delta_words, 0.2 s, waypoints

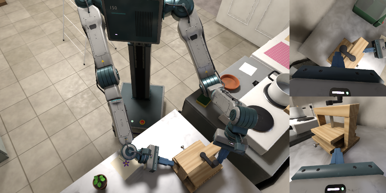R 120 936 283, 94 31 -15, -16 0 -99, 0. L 294 779 250, -20 89 -41, -93 -3 38, 0. Camera 967, 0 82 58, 100 0 0

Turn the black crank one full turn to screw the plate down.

R left 1 down 5 away 2 tipaway 0 L down 1 near 2 tipaway 0
